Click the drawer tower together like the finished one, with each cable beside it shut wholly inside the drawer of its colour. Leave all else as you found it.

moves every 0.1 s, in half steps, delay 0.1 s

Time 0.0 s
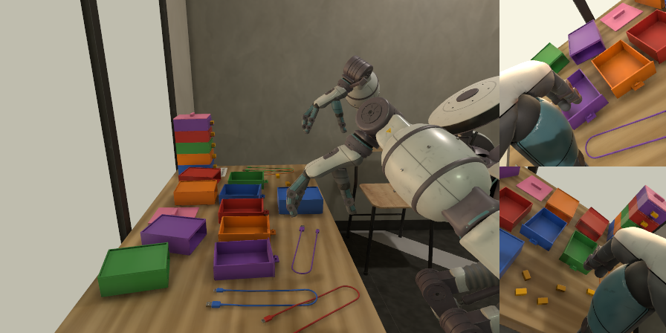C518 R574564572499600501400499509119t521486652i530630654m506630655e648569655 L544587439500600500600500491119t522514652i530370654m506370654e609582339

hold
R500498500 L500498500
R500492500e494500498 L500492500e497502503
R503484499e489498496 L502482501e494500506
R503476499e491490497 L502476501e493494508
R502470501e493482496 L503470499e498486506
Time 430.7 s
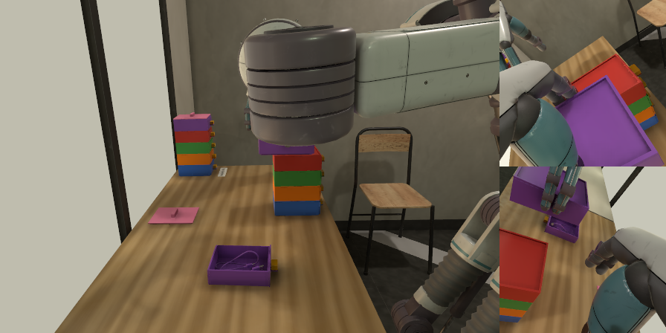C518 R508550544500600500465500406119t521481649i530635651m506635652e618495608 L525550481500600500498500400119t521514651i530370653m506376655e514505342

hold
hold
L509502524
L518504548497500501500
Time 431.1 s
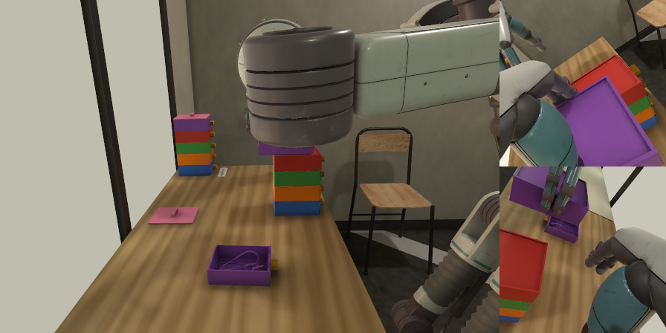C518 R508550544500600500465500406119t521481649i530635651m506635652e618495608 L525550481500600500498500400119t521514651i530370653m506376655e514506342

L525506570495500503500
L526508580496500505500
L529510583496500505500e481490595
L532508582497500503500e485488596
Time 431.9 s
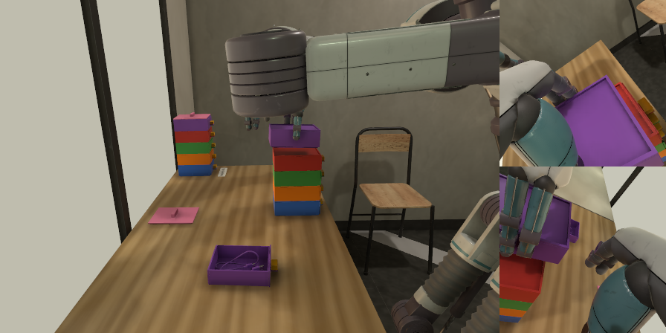C518 R508550544500600500465500406119t521481649i530635651m506635652e618494608 L535553511497600494498494400119t521514651i530370653m506376655e507504377

L513522532
L506528513
L500524500
L499516497
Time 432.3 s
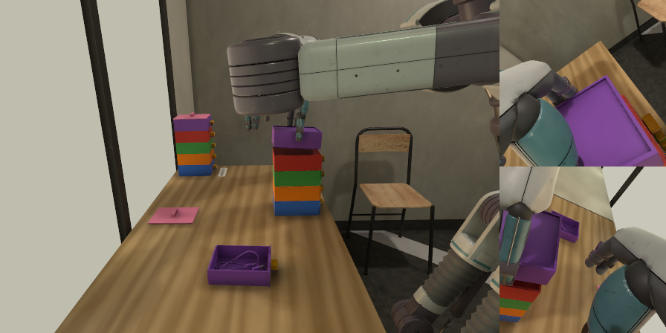C518 R508550545500600500465500406119t521481649i530635651m506635652e618494608 L538558519495600493499493400119t521514651i530370653m506376655e507506386

L498510499
L501510503e500498500
L504508506
L508502507t500495501
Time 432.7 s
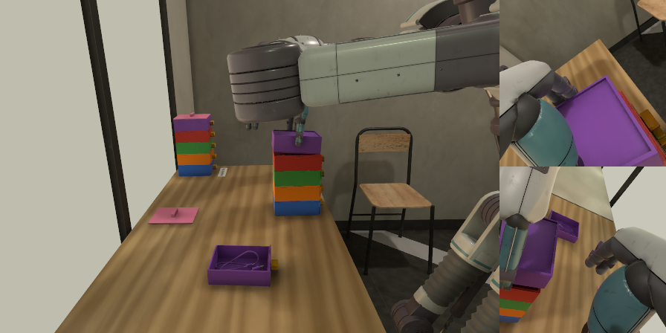C518 R508550544500600500465500406119t521481649i530635651m506635652e618494608 L538561519495600494499494400119t521514651i530370653m506376655e507507386

L512502508
L510502509503500499500
L506504506503500497500
L500506500504500495500
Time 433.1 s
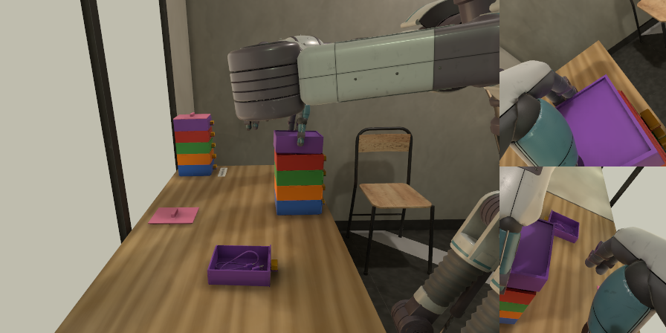C518 R508550544500600500465500406119t521481649i530635651m506635652e618494608 L539561520495600495498495400119t522514651i530370653m506376655e507507388

L497506497504500495500
L497508497506500496500
L497508497
L495508496503500497500
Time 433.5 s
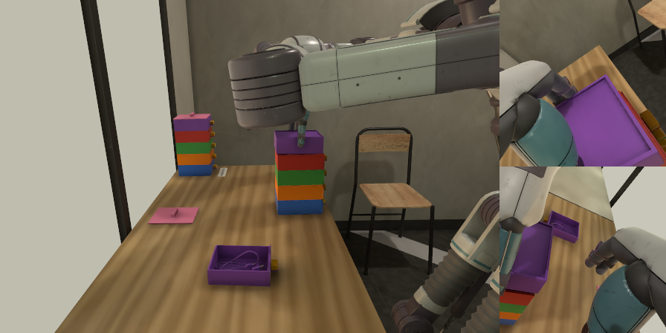C518 R508550544500600500465500406119t521481649i530635651m506635652e618494608 L539561520499600498498498400119t522514651i530370653m506376655e507510386

L495510496
L495510496
Lt498495501i500507502
L497510497
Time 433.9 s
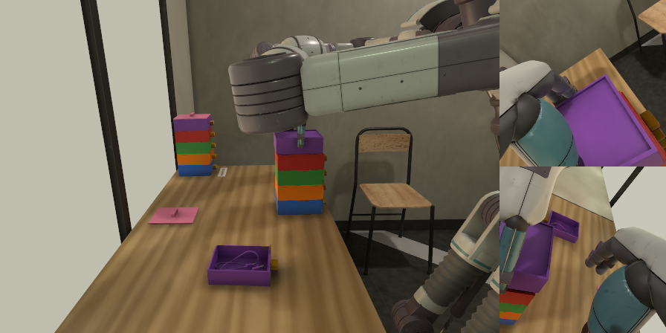C518 R508550544500600500465500406119t521481649i530635651m506635652e618494608 L539561520500600499498499400119t523514651i530370653m506376655e507511384

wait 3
L497516497
L497520497
L497526497
L497530497t499491502i500505501m500507500
L497534497
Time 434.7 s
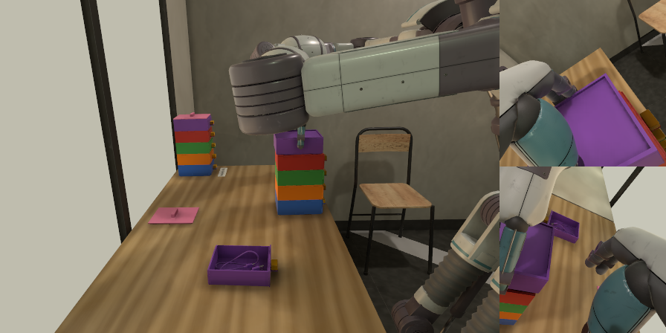C518 R508550544500600500465500406119t521481649i530635651m506635652e618494608 L539562520500600500498500400119t522514651i530369652m506376654e508512384

L494532498
hold
hold
L496524499
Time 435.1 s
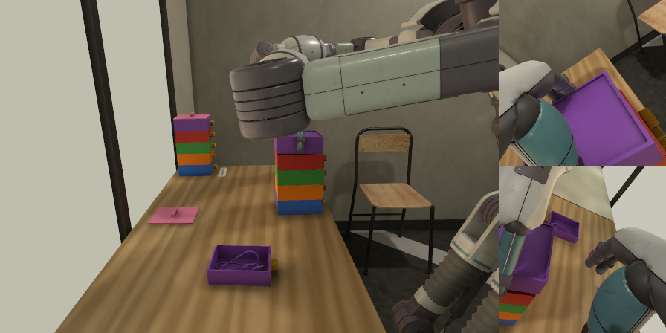C518 R508550544500600500465500406119t521481649i530635651m506635652e618494608 L539563520500600501498501400119t523513651i530366651m506374654e508513383

hold
L494526498
L494530498
L496536499
L496540499496498499500
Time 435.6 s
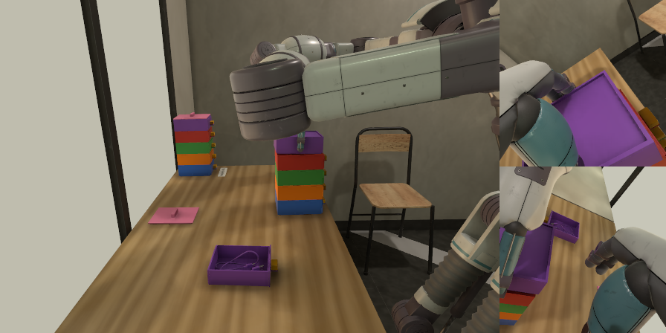C518 R508550544500600500465500406119t521481649i530635651m506635652e618494608 L539564520500600501498501400119t523513651i530365650m506374654e508514383

L496540499
L496540499
L496542499
hold
